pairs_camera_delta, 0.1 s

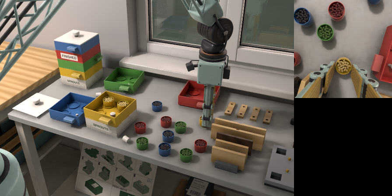R 224 67 1212, 3 85 53, 27 -51 81, 45. Base. Camera 739, -3 -85 -52

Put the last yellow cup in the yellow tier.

position x=+0 y=+0 z=+0 grip=-9
